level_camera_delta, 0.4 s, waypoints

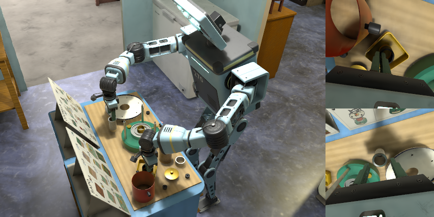R -260 1118 1274, 0 100 0, -44 0 90, 60. L -45 1193 960, 0 100 0, -45 0 89, 4. Base. Camera 1247, 1 64 77, 100 -2 0

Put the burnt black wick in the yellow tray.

R500500500 L500506500500500500502
